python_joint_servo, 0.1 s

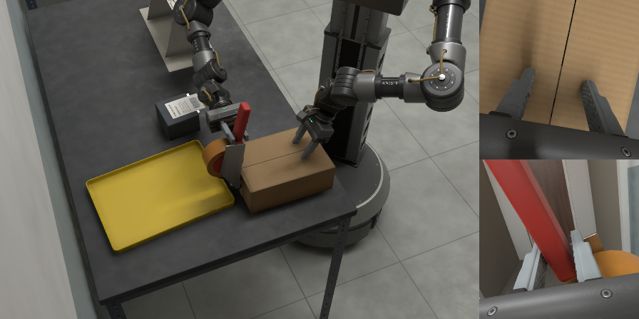R joints 35 32 -67 84 15 15 47, 633 -87 250, 66 74 12, 75 -66 1, 27. L joints 66 20 -99 103 -53 -40 115, 483 40 119, 32 -29 -90, -68 -74 0, 54. Torso joints 873. Base. Camera 1545 411 1397, -56 -31 -77, -46 89 -2
right.servo_j([0.607, 0.556, -1.170, 1.458, 0.270, 0.269, 0.828])
right.gripper.move(0.027)
left.servo_j([1.152, 0.354, -1.720, 1.799, -0.919, -0.692, 2.009])
left.gripper.move(0.054)
torso.move(0.873)
base.move(0.000, 0.000, 0.000)

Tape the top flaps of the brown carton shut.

right.servo_j([0.602, 0.557, -1.174, 1.488, 0.269, 0.245, 0.820])
right.gripper.move(0.000)
left.servo_j([1.145, 0.352, -1.724, 1.787, -0.913, -0.689, 2.000])
left.gripper.move(0.055)
